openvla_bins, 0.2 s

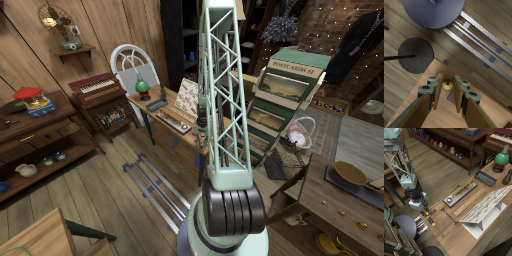R 72 137 985, -1 71 70, -97 -17 17, 24. Base. Camera 1598, 0 -71 -70

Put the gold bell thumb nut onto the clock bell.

128 118 118 128 128 128 0 128 128 128
